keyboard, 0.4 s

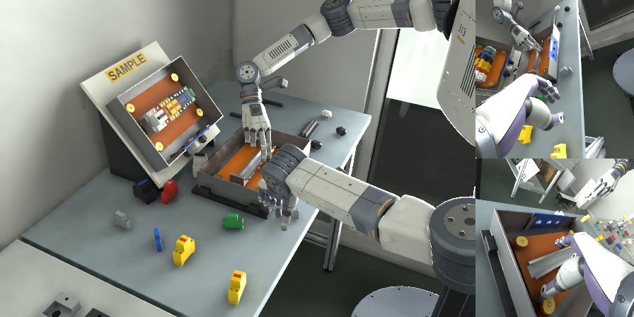R 71 788 1138, 3 99 -14, 19 -14 -97, 96, tips 17 -12 123, 23 104 125, 6 106 126, -10 41 66, -21 39 59. L 100 699 744, 0 100 -7, 1 -7 -100, 26, tips 16 -26 124, 24 -68 125, 6 -68 125, -10 -40 66, -21 -39 59. Base. Camera 837, 0 59 81, 100 0 0

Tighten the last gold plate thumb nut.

R> a16 s10 thumb -3 0 0 L> x1
